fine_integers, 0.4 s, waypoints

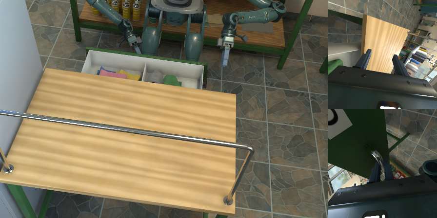R 289 -152 696, 68 57 -47, -56 -1 -83, 12. L 503 264 947, 76 -1 -65, 65 0 76, 60. Base. Camera 1798 41 2210, -61 -2 -79, -12 99 7
28923,-15235,69614,-16866,11994,-3087,1182,50300,26383,94655,17076,17017,7788,6028,0,0,0

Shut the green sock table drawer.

44785,-15206,69510,-16949,11986,-3074,0,50281,26370,94639,17077,17018,7787,6028,-4,0,0
